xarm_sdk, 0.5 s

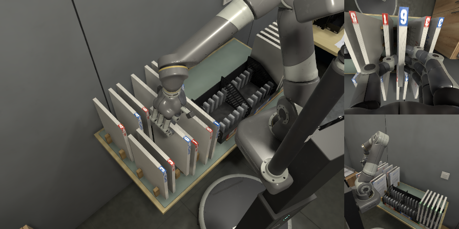R 264 394 387, -2 8 -100, -30 95 8, 10, tips 0 -18 175, 30 15 178, 0 15 178, -30 16 178. Base. Camera -269 612 1261, 53 -23 -82, -42 -91 -2
arm.set_servo_cartesian([263.7, 393.9, 386.6, 175.5, 0.3, -162.8])
arm.set_gripper_position(57)
arm.move_thumb(0.0, -18.4, 175.3)
arm.move_index(30.3, 14.8, 177.9)
arm.move_middle(0.0, 15.1, 178.1)
arm.move_ring(-30.3, 15.6, 177.5)
base.move(0.0, 0.0, 0.0)

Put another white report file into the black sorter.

arm.set_servo_cartesian([264.4, 392.6, 514.1, 175.6, 0.2, -162.3])
arm.set_gripper_position(0)
arm.move_thumb(0.0, 1.6, 165.7)
arm.move_index(30.3, 3.4, 173.3)
arm.move_middle(0.0, 3.7, 173.1)
arm.move_ring(-30.3, 5.3, 173.6)
